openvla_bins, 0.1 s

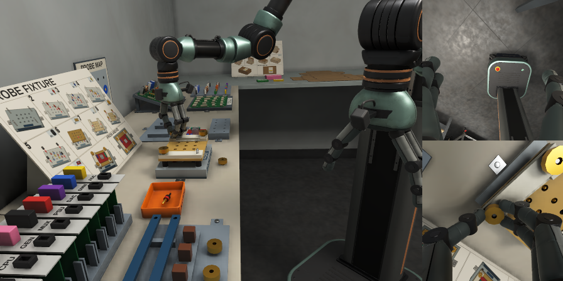R -113 -29 871, 5 94 34, 69 22 -70, 16, tips 0 -17 144, 12 16 146, -12 16 146. L 261 61 474, 5 94 35, -61 -25 75, 126, tips 0 75 145, 12 -74 147, -12 -74 147. Base. Camera 348, -5 -94 -35

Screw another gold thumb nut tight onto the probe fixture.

128 128 128 130 168 143 3 128 128 128 128 128 128 128 128 128 128 128 128 128 128 128 255 128 128 128 128 128 128 128 128 128 128 128 128
